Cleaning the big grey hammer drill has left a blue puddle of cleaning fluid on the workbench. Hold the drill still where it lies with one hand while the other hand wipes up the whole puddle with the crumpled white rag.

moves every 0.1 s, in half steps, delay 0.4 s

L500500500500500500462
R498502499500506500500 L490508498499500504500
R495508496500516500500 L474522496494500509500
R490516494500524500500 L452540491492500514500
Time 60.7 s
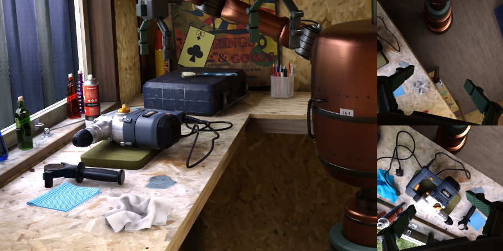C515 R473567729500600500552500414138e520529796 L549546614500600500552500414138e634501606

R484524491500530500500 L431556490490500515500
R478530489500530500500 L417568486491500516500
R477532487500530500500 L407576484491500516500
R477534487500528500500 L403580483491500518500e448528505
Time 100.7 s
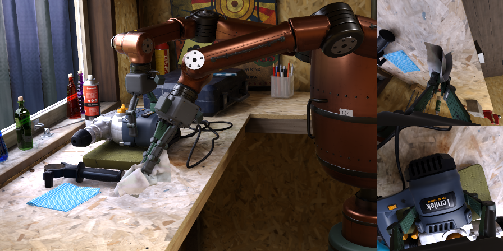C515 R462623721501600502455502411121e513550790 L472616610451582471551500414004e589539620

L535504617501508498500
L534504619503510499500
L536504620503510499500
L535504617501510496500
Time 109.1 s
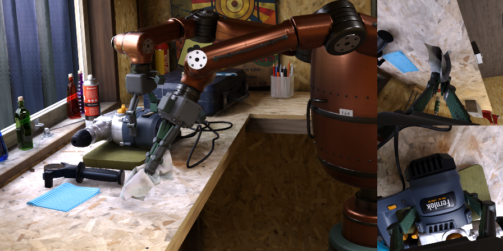C515 R462623721501600502455502411121e513550790 L474616607451582471551500414004e590538619

hold
hold
hold
hold
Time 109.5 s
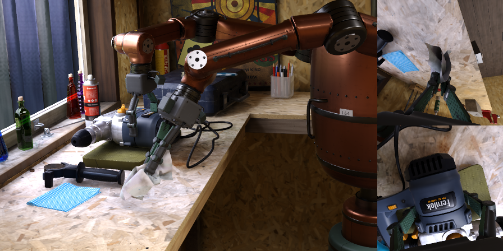C515 R462623721501600502455502411121e513550790 L474616607451582470551500414004e590537619

L503496499
hold
hold
hold
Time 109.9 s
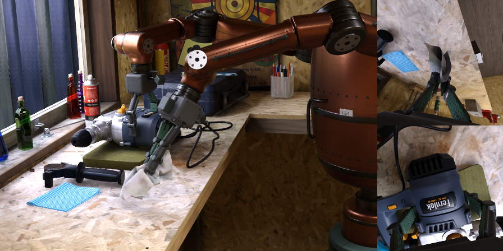C515 R462623721501600502455502411121e513550790 L474616607451582470551500414004e590537619

hold
hold
hold
hold
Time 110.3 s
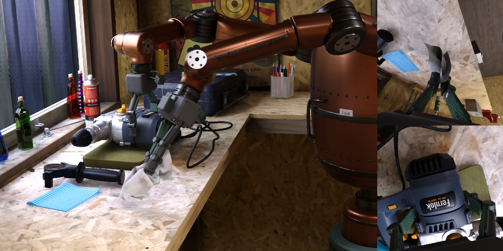C515 R462623721501600501455502411121e513550790 L474615607451582470551500414004e590537619

hold
hold
hold
hold
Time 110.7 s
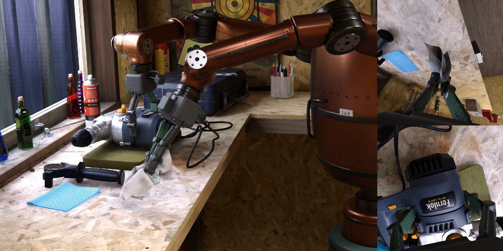C515 R462623721501600502455502411121e513550790 L474615607451582470551500414004e590537619

hold
L493506480
L481516460
L471540439
